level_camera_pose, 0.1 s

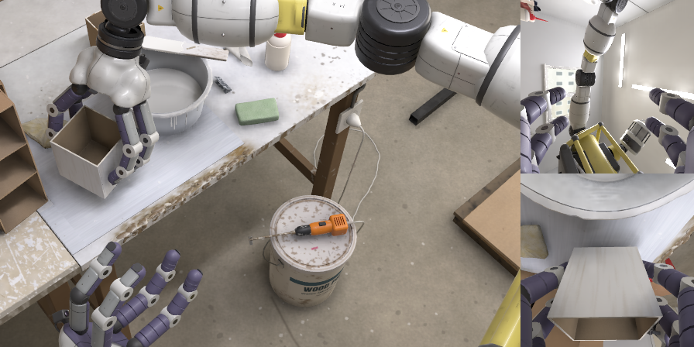R -259 1219 850, -23 89 -39, 87 0 -50, 107, tips 30 -69 234, 29 64 235, -29 64 235, -29 -68 235. L -114 1107 543, 52 -58 63, -47 -81 -36, 150, tips 29 88 235, 29 -88 235, -29 -88 235, -29 87 234. Camera 2086, 5 83 56, 100 -6 0
R435805462477589461587500450107t500500500i500500500m500500500r500500500 L471777386552442563453419464150t500500500i500500500m500500500r500500500

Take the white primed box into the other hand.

R438791458477589461586500449093t500513499i500478497m500478497r500523498 L471777387546430555445429455150i500500499m500501500
